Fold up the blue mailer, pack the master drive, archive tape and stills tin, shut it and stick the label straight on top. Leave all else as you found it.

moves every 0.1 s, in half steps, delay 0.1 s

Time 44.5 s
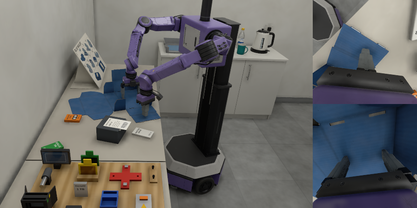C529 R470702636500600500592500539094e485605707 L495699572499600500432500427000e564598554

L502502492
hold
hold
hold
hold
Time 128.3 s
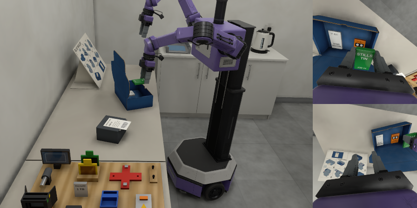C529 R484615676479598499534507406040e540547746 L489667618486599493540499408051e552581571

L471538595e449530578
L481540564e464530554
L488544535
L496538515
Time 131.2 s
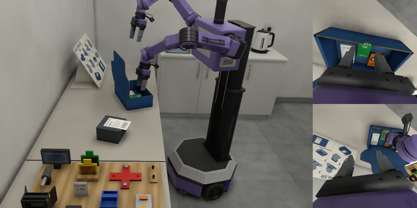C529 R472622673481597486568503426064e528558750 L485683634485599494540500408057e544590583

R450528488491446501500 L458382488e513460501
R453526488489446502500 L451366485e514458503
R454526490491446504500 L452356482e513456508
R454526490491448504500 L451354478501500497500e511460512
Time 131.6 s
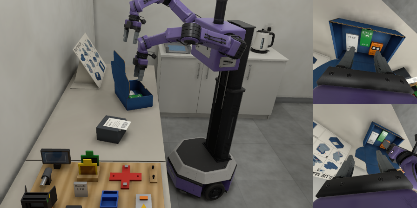C529 R463627671486596476587500451064e520568751 L479664632485599494540500408057e546582582

R454528490492448503500 L450354476e508464519
R454526490492446503500 L446358471e504472527
R454528490492446503500 L441360467501500497500e498480536
R454528490491446504500 L437370465e491490547
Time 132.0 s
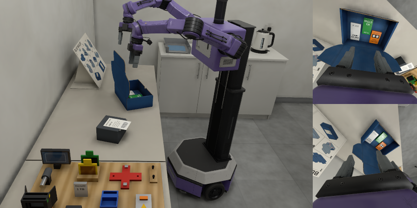C529 R456631669493595469597500477064e515575749 L471642628487599494540500408057e547577586

R454528490491446504500 L436382466
R452528490491446504500 L444418471
R450528491492446503500 L453454477
R447530490492448503500 L456498479
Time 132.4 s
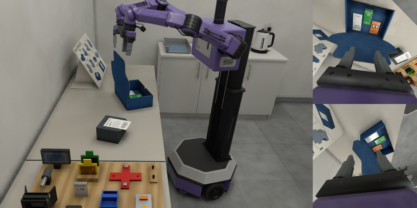C529 R449635668501593463600501505064e509582744 L462625624488599495540500408057e545578594

R447532490492448503500 L456528479
R450530491492454503500 L464534483
R457526491494460502500
R471518493496474501500
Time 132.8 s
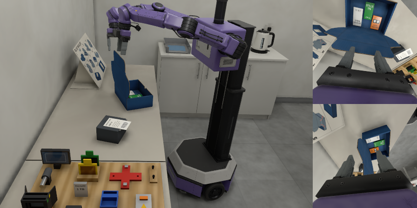C529 R441639666510592461595503531064e505589733 L455628621488599495540500408057e542583600

hold
hold
hold
hold
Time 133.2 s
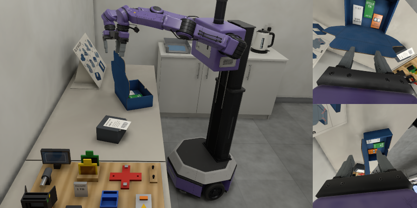C529 R439641666513591461592503539064e504591729 L455629620487599494540500408057e542584600

R498500501
hold
hold
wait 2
L501510502500500500507
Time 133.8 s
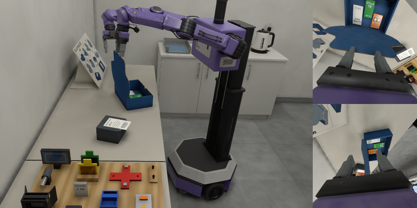C529 R438641666513591461592503539064e504591729 L455629620487599494540500408057e542584600

L505518504
L516522509
L529526514
L544532521e519478446
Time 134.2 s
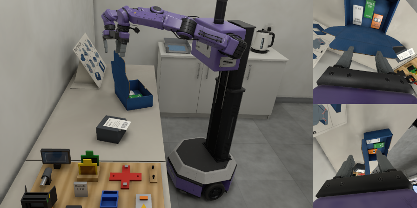C529 R439641666513591461592504539064e504591729 L456629621487599494540500408064e543582597

L553542524
R494504499500500500500 L557554526
L555566523
L546580522
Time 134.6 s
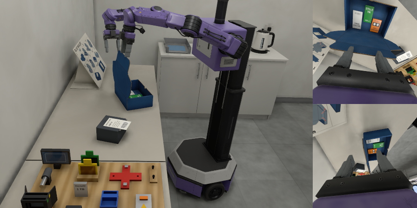C529 R440640666513591461592504539064e504591729 L464631625485599494540500408064e546577589

L537578516
L531574513e501514477
L525574512e496522483
L515576507e492528488
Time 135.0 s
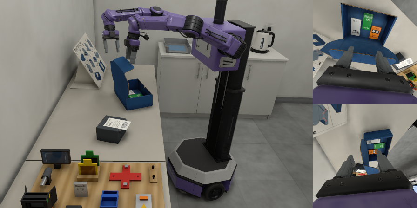C529 R438641666513591461592504539064e504592730 L470643627487599494540500408064e547578585

R499500498 L503576501e488532493
L491574497
L487562495
L505524504
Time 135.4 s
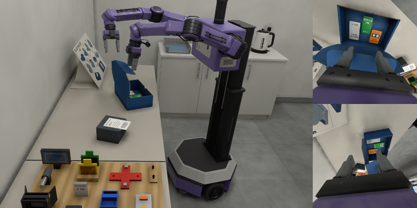C529 R438641666513591461592504539064e504591729 L470653627487599494540500408064e545583584

L528480512
L541438518
L541414518e528446488
L535408515e526452492
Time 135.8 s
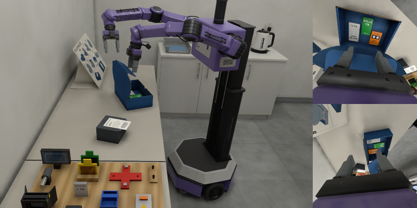C529 R438641666513591461592504539064e504591729 L474651629487599494540500408064e548578583

L526416509
L519438499500502500500
L512458489500506500500
L511474478501516502500
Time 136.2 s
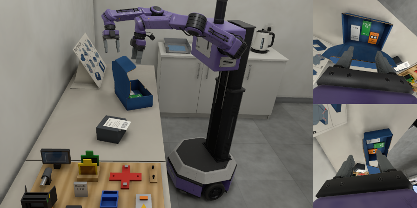C529 R438641666513591461592504539064e504591729 L477639630487599494540500408064e550573582

L512480468501526504500
L514480457500536507500
L515476448501544509500e535508430
L516474443502548511500e539516422
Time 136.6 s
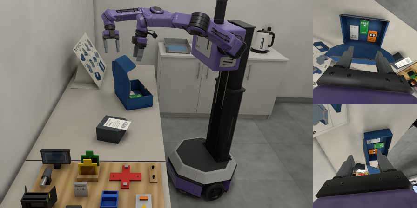C529 R438641666513591461592504539064e504591729 L479635625484599497527501404064e555572575

L515476441502550511500
L513480440502552511500
L510484440501552509500
L508488441501552509500
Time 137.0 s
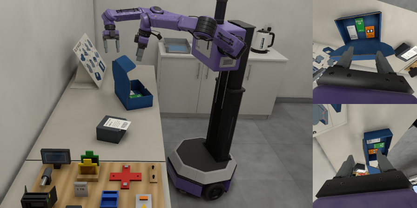C529 R438641666513591461592504539064e504591729 L481632618479598502504503400064e560574566

L506492442501550509500
L504496442501550509500e532542444
L502502443501550509500
L497508442502550511500
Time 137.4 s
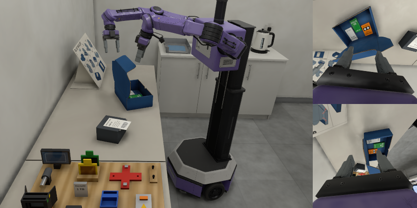C529 R438641666513591461592504539064e504591729 L482630608475596510474503403064e566581555

L494516441502550511500
L490522439502552511500
L489528437502552511500
L484534438502552511500
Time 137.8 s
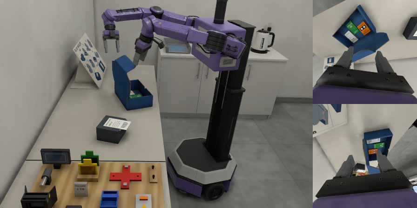C529 R438641666513591461592504539064e504591730 L481633599474595518449503414064e570587549

L484540438502550511500
L481544438502550511500e506552484
L480548439502550511500e504552488
L481550440502552511500e497552492
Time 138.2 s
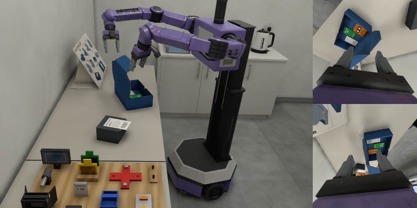C529 R438641666513591461592504539064e504591730 L479638591475593525431501428064e571592546

R502502499 L480550446501550512500e493544497
R504520492 L485542457500548510500e491536501
R507538488499500503500 L490532471501540509500
R507538488 L493520483501528504500
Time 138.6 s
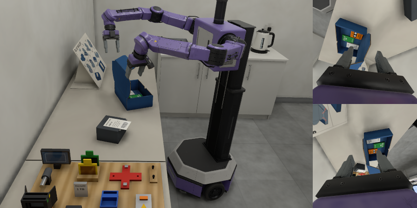C529 R439642665513591461592504539064e504592730 L476646582478592533413497451064e570601546

L497510492499516503500
hold
hold
R502500499
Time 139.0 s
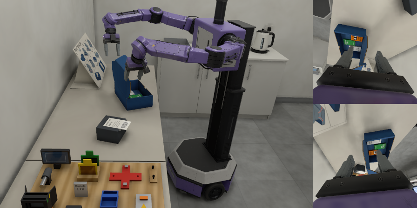C529 R439646664512591461592505539064e504593730 L475647580480591535409495459064e569602546

L500500500
R501504497 L498502501
R504526488 L496514505
R507548478 L493528512501502502500
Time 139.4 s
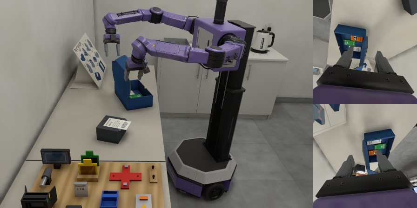C529 R439647664512591461592505539064e504593730 L475648580480591535409495460064e569602546

R508564473 L489548520
R508562473 L487560523
R505544482 L489550520
L495532513
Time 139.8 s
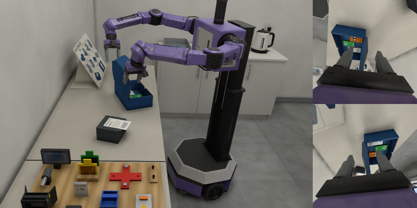C529 R441656660512591461592505539064e503596728 L474655583480591536408495460064e567605547

hold
R502502499 L501504502
hold
hold
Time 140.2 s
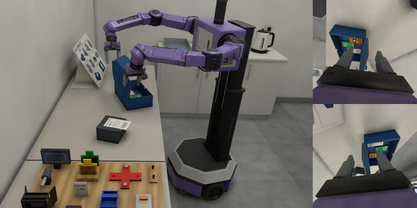C529 R441657659512591461592505539064e503597728 L473657584479591536408495460064e567605548

hold
hold
R496500498503500493460 L493500497503500493460
R493498497503502491460 L491498497503498491460
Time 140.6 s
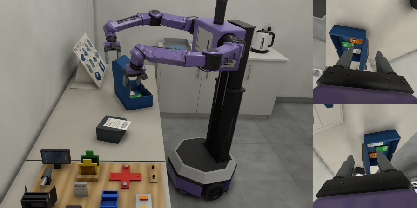C529 R441657659512591461592505539056e503597728 L473657584480591536408495460062e567605548

R500500500502516492460 L498500501504484492460
R512500504501530497474e506486547 L509500506502470499469e521498485
R525500507498544504500 L522500511499456506500e543496468
R534500511496550508500 L528498517498450508500
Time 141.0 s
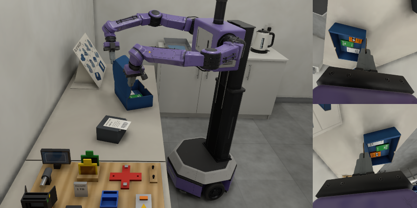C529 R440657659512591461595501531002e503597727 L473657584480591536412499453002e566605548

R536500510494552509500 L531498520497448509500
R534502508493554507500 L528500520500448510500
R533504506493554507500 L526502521500446510500
R534504503492554506500 L525504522500446510500
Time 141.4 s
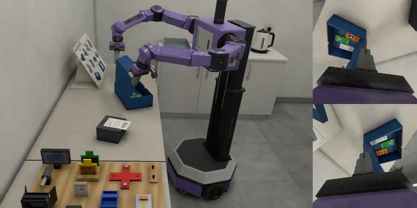C529 R446658660494590457600507501002e507590743 L478658587465590526430493429002e575603542

R534504503492552506500 L523504523501446509500e525490487
R534504501492552506500 L524504525502446511500
R533504499492552506500e523450513 L521506524502448511500
R531506496492552506500 L520506525502448511500
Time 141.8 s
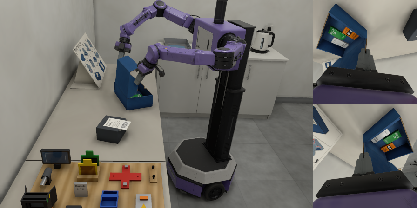C529 R450658661481588456597509477002e510585747 L481658590455588516450491414002e578601541

R530506494491552504500 L515504526504448509500
R526504492491552501500 L513504525505446507500
R525504490492554498500 L508502526506446505500
R523502487493554497500e522426434 L505502525508446504500
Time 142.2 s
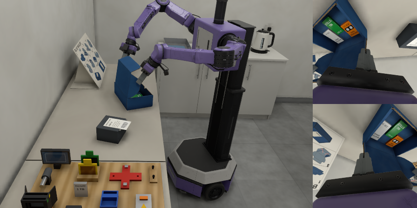C529 R455659659466585459585509448002e514573744 L483659594447585503480491403002e578599541

R521502485493554497500e526428421 L503502525508446504500e463490520
R521502485492552498500 L503504525508448504500
R521504485490552500500 L504504527506448508500
R524508486488552503500e537446405 L505506528506448513500
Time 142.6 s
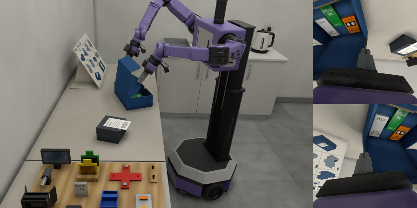C529 R458659657456583466567505426002e518562732 L484659598446584491508494400002e572597545

R526512489485550510500e527464423 L508510529504450519500
R530518491483548514500e507492457 L510516529503454525500
R533522495480542521500e482520491 L516520530500460532500
R532528497475538527500e462544509 L519526528496464537500
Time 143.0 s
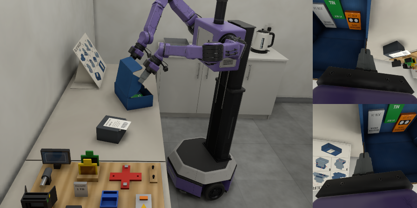C529 R462661656445579472549503413002e521558724 L485661601442579480530497405002e567597548

R532534500474528532500 L524532525492472544500
R531538503474520540500 L526538521488480547500
R531544506474510544500e442594511 L528544517485490549500e468552524
R527546508476504546500e440616522 L526546514481496550500
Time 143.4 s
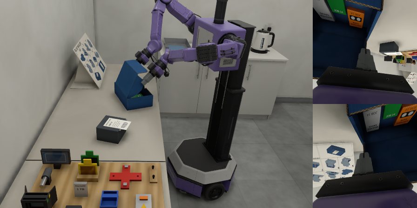C529 R467667656426561471535498406002e513569726 L489666605429561466544502410002e560601553

R526548509480500548500e439644532 L527550511478502549500
R522548511483498546500e450646529 L524548510478504546500
R517536510488498535500 L517536508482504534500
L511522505
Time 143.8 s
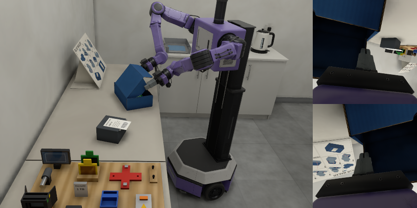C529 R471674657414538465537497407002e504590730 L492673607416538462542502409002e557611557

hold
hold
hold
hold
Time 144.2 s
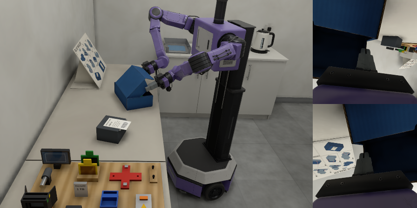C529 R471675658413534464537497407002e504593730 L493674607414535461542502409002e556613558

L501502502501500502516
L502500503500500500500
L518490505497504499500
L537482504494506495500
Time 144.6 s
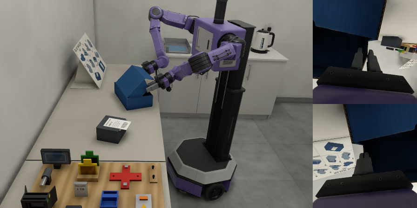C529 R471675658413534464537497407002e504593730 L493675607414535462542502409018e556613558

L546476493498506489500
L544474479503502483500
L532472466513498477500
L524468457517494472500
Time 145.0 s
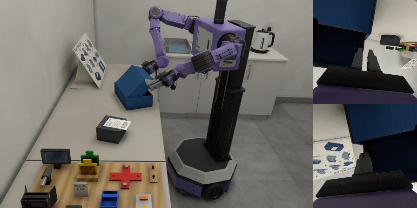C529 R471675658413534464537497407002e504593730 L499671606415539464539499408018e559611555

L511462463519494468500
L499454474518496463500
L488444486519498458500
L479436495520500455500
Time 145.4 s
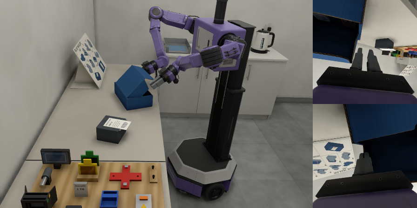C529 R471675658413534464537498407002e504593730 L501665600426559466542501409018e568599547

L477432499522502454500
L475434503523502455500
L473444506521502459500e506464505
L467458515519502460500e487474516
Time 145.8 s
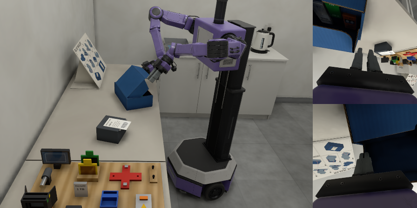C529 R471675658413534464537498407002e504593730 L497655600442577474542501409018e572591546

L456476528518502459500e463484530
L446490537519502458500e442490547
L436500548520502455500e427498560
L431504552522502454500e423506568
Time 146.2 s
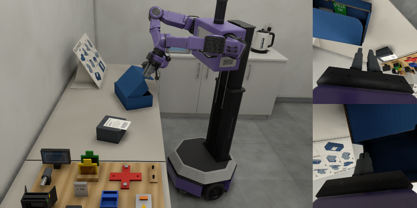C529 R471675658413534465537498407002e504593730 L490652605461590482541500409018e565589552

L432506554520502455500e421512576
L436510556519502460500e423520579
L435524564517502462500
L432538574517500464500
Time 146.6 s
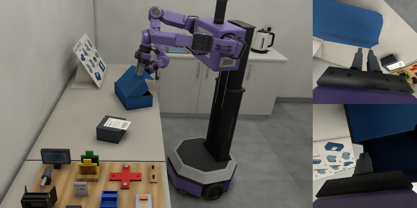C529 R471675658413534465537498407002e504593730 L480654613482598492540499408018e553591564

L432550578515500468500
L438556576514500474500
L460554562509500482500e456548591
L479546544e475542556
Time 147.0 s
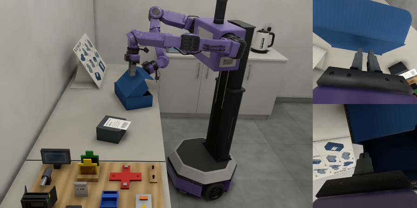C529 R471675658413534465537498407002e504593730 L471660623497600498540500408018e544596577

L494532523
hold
hold
hold
